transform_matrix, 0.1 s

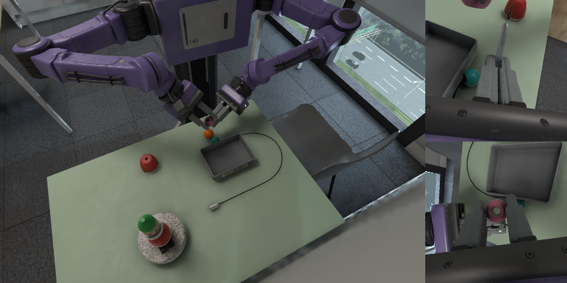R 466 -129 151, 31 57 -76, 38 -81 -45, 28. L 422 -101 78, 30 -84 -45, -94 -34 1, 6. Base. Camera 845 -249 672, -50 17 -85, 35 94 -2
right matrix: 0.871 0.383 0.308 0.466 0.154 -0.807 0.570 -0.129 0.467 -0.449 -0.762 0.151; gripper: 0.028
left matrix: 0.158 -0.941 0.299 0.422 -0.424 -0.338 -0.840 -0.101 0.892 0.006 -0.452 0.078; gripper: 0.006
base: 0.000 0.000 0.000

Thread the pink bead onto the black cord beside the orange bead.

right matrix: 0.871 0.383 0.307 0.466 0.154 -0.807 0.570 -0.129 0.466 -0.449 -0.762 0.151; gripper: 0.019
left matrix: 0.156 -0.941 0.300 0.422 -0.424 -0.338 -0.841 -0.101 0.892 0.004 -0.451 0.078; gripper: 0.000
